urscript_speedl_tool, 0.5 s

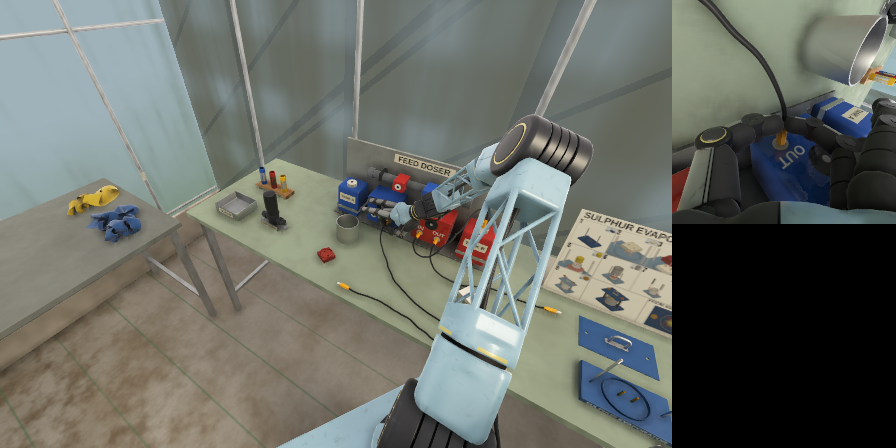R 202 791 902, -49 75 45, -66 -66 36, 0, tips 0 -13 159, 30 116 164, 0 10 161, -30 116 164. Base. Head -23 41. Camera 1705, 0 65 76, 100 0 0

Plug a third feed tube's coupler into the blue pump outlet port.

speedl(in_tool([-0.024, -0.003, -0.004, 0.00, 0.00, 0.00]), a=5)
rq_move(255)
set_thumb([0.000, 0.000, 0.000])
set_index([0.000, -0.001, 0.000])
set_middle([0.000, -0.005, -0.004])
set_ring([0.000, 0.000, 0.000])
set_base([0.000, 0.000, 0.000])
set_head([0.00, 0.00])
